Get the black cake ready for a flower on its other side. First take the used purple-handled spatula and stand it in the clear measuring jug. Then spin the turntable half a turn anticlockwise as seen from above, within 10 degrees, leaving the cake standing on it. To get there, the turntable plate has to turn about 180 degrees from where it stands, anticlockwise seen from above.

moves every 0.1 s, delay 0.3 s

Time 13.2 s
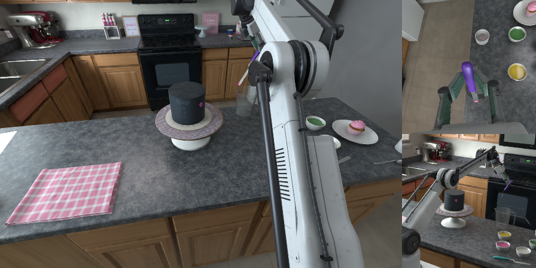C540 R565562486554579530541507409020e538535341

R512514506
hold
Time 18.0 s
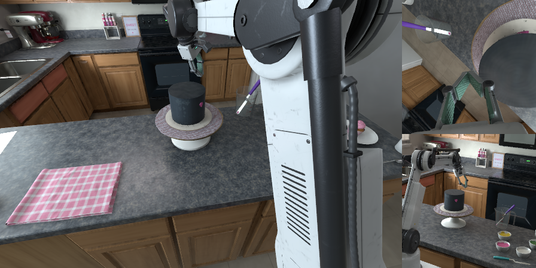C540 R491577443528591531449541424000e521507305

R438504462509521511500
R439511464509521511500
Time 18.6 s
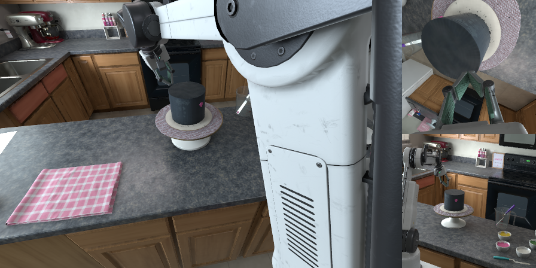C540 R460578424523590536420539454000e514503295

R493565501505513508500
R499561505
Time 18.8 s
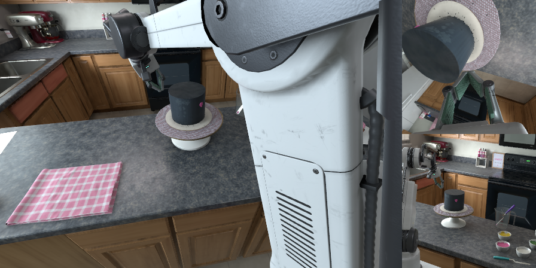C540 R452584419522590538413536466000e512504294

R502553505
R503544505500501501500
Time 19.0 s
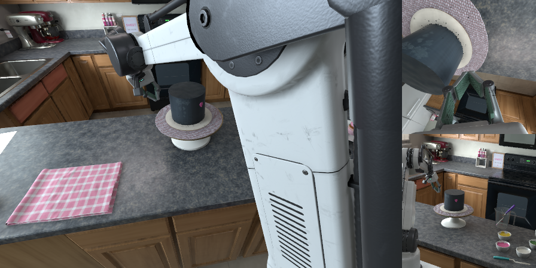C540 R448594418521589541408532478000e509505295

R502533504
R502524503
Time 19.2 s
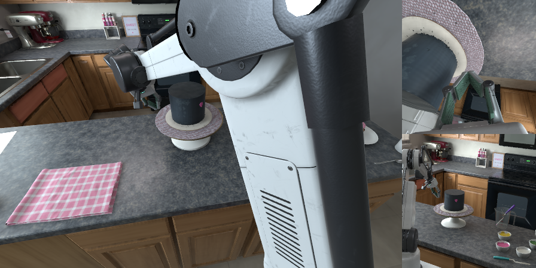C540 R448605419520589542406529483000e507507298

R501514502
hold
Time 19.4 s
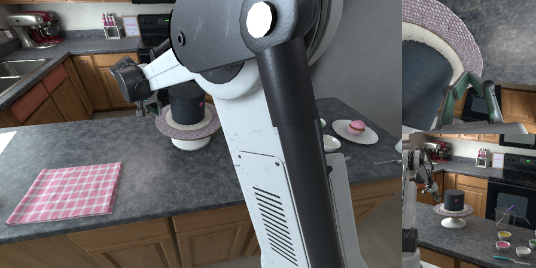C540 R448613419520589542406529484000e506509301

R500502500
hold
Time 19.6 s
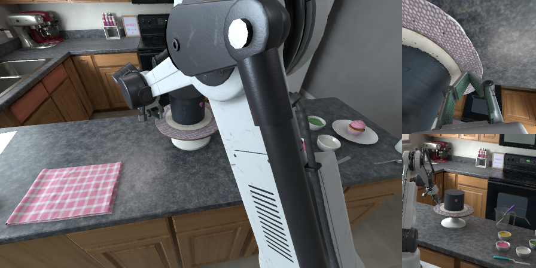C540 R448617420520589542405528484000e504510302

hold
R502502494500499501500
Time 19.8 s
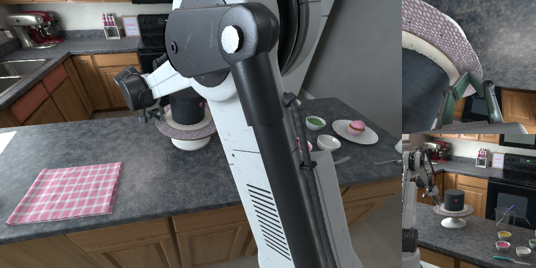C540 R448618420520589542405528484000e504511303

R505503487500499502500
R510503477499498503500
R515503470499497504500
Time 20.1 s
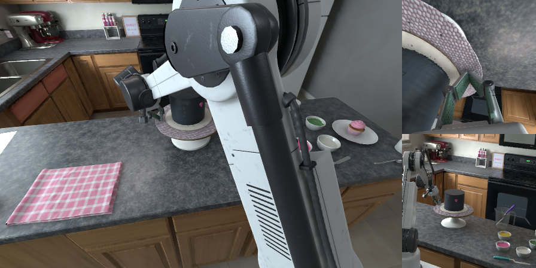C540 R448618420520589541405528484000e504511303

R523503464498496506500
R530503461498496507500
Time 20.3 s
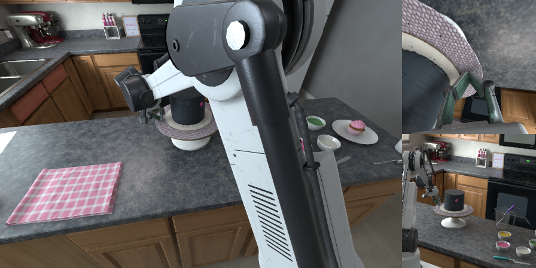C540 R449619419519589542405527484000e505510302

R538503462498496508500
R544503465498496508500
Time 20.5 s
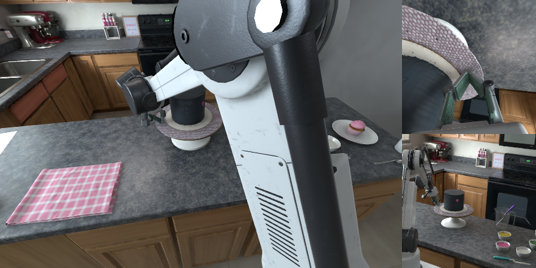C540 R451619414516590541405525482000e508507299

R549503471498496508500
R552503477498495507500
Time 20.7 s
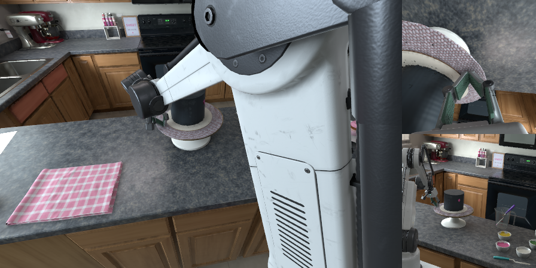C540 R455619408511591541404521479000e512503294

R555503484498495507500
R557503491498495507500
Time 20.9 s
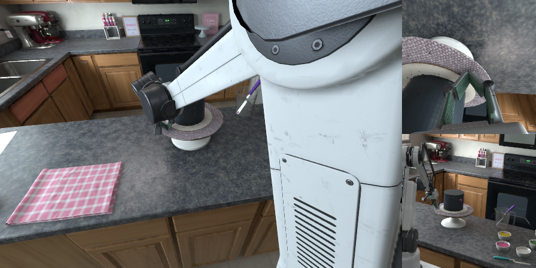C540 R461619402506591540404516477000e518500288

R557503499498496507500
R557503506498496507500
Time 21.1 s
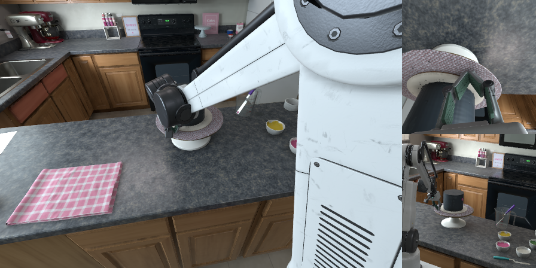C540 R469619398500592539404511474000e524497283

R555503515498496507500
R552503522497496508500
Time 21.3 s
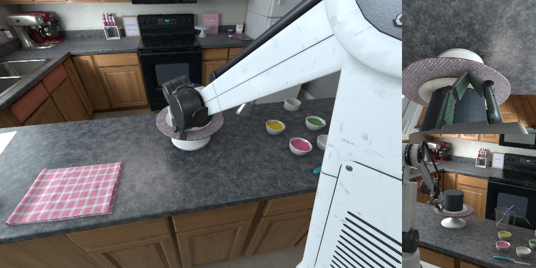C540 R478619395495593538404507471000e529495279

R548503530497495508500
R544503536497495507500
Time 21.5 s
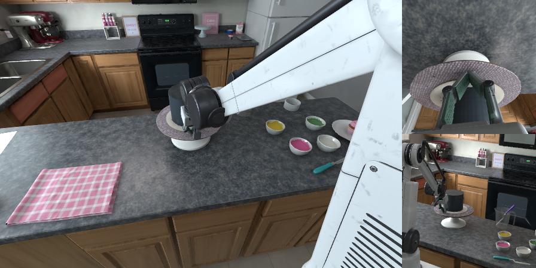C540 R488619396490593536405502469000e532494277

R539502542497495507500
R534502547497496507500
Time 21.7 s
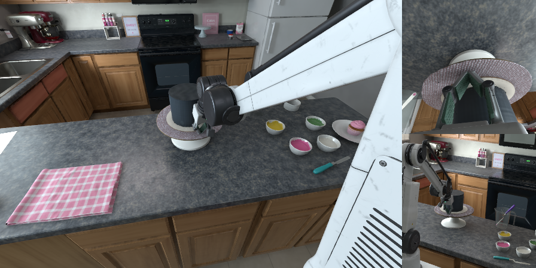C540 R496619399485593534406497466000e534494278

R527502551497496508500
R521502554497496508500
